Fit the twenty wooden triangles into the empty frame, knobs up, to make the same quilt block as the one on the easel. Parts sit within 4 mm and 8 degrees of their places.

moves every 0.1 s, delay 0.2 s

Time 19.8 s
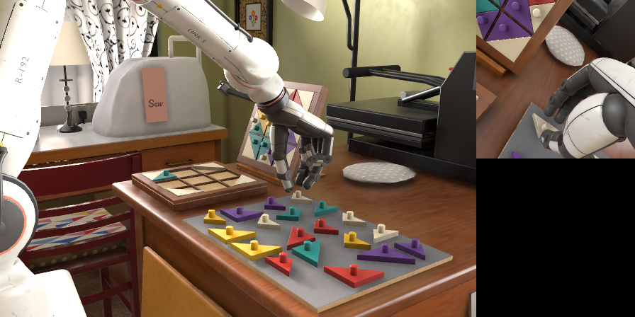C514 R531577513503600501581497559018t521547677i534587678m509586678r486557593l470555584e441468421

R500505499t500505500i500496500m500495500
R500503499t500505500i500496500m500495500
Rt500505500i500496500m500495500
Rt500501499i500496500m500499500
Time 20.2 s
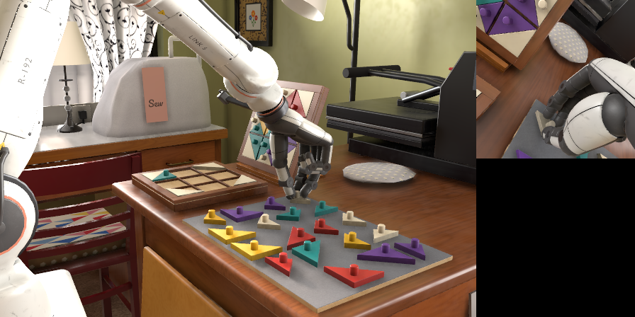C514 R531580514503600501581497559007t521553677i534582678m509580678r486557593l470555584e442469422

Rt500500499i500495500
Ri500495500
Ri500495500
Rt500505499i499500500m500497499
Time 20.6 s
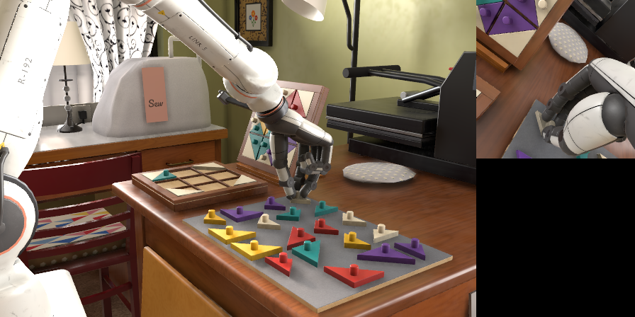C514 R531580514503600501581497559005t521552677i534576678m509579678r486557593l470555584e442469422

Rt501509498i499500499m499496498r500501497l500501497
R499500498t501512496i499498498m499495497r500500496l501500496
R499492498t501510497r500500496l501501496
R499483499t501510497i499495498m500495498r500500496l501501496
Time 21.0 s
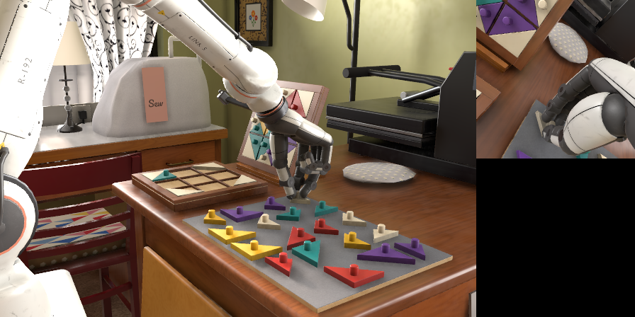C514 R530580514503600501581497559002t521555676i534577678m509578678r486557590l470556582e442469422

R497476502r500501496
R493475507r500501496l500501497
R484478517r500501496l500501497
R475482526500499501500
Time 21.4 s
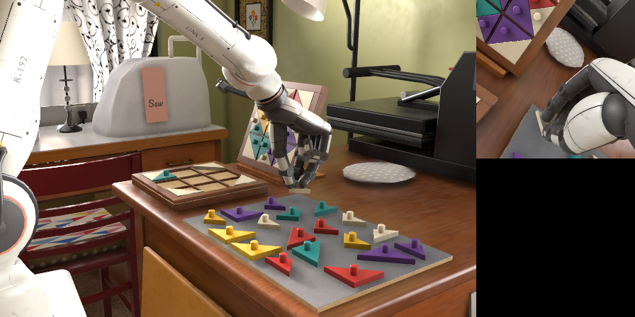C514 R529571515503600502581497559001t521555676i534577678m509578677r486558585l470557577e439467420

R467487535r499501496l500501497
R462493540
R460498543
R461501542500499500500r500502499l500501499
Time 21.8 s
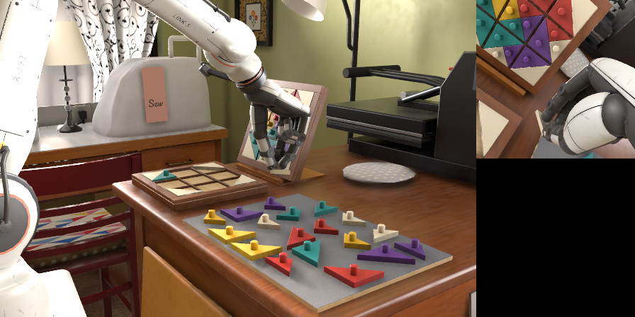C514 R516566530502600501581498559001t521555676i534577678m509578677r486558581l469559574e436468424

R462503540
R463504538
R469505532
R477505524
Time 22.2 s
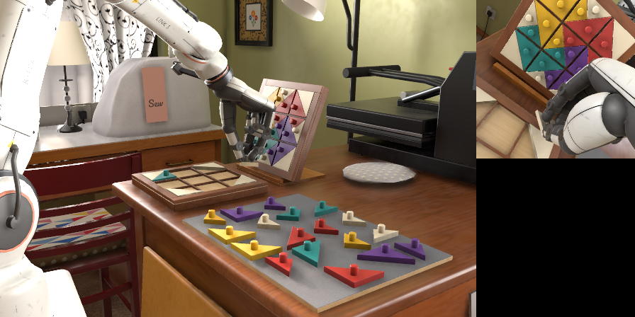C514 R499567548502600501580498560001t521555676i534577678m509578677r486560580l469560573e434471433

R485503514
R493501506
R498500501
hold
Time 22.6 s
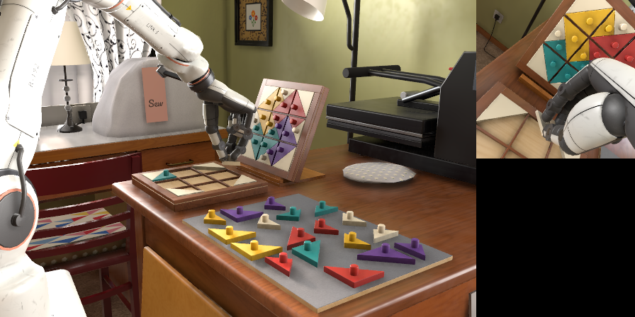C514 R492569556502600501580498560001t521555676i534577678m509578677r486560580l469560573e433473438

hold
hold
R499500498501499501500
R499502498503500501500
R500504497504501502500
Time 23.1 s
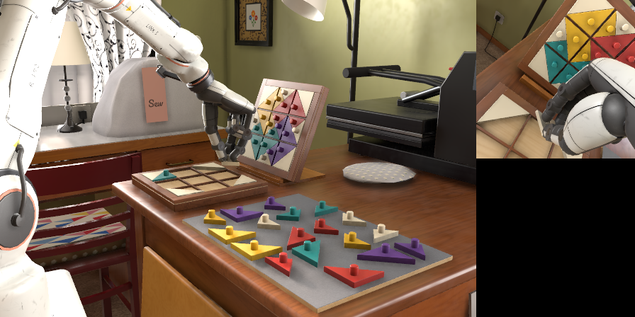C514 R492570556502600501580498560001t521555676i534577678m509578677r486560580l469560573e433473438

R500504497504500502500
R501504497504500502500
R500505497503501502500
R500505497502501501500
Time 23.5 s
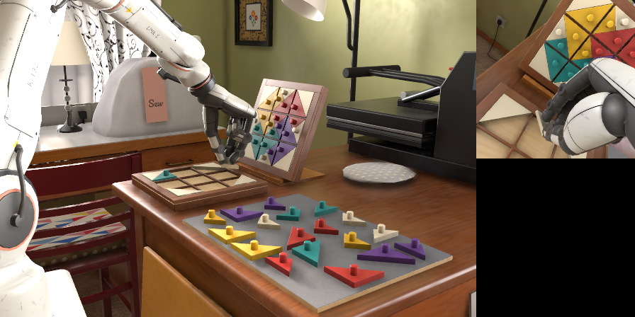C514 R491572556499600506580497560001t521555676i534577678m509578677r486560580l469560573e433472436

R500505498
R500504499
R500504499
R501503498
